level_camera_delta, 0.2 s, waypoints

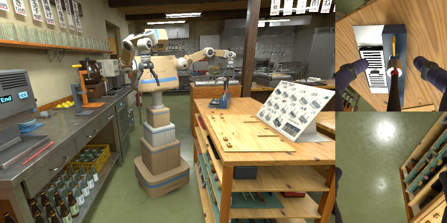R -129 155 1054, 0 100 0, 87 0 49, 126, tips 0 -74 146, 0 74 147. L 619 227 1776, -12 98 -15, 91 5 -41, 60, tips 0 38 146, 0 -38 147. Base. Camera 1296, -1 30 95, 100 4 0

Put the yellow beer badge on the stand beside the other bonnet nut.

R500500500500500500500t500500500i500500500 L508476517500500500501t500500500i500500500 B500500500
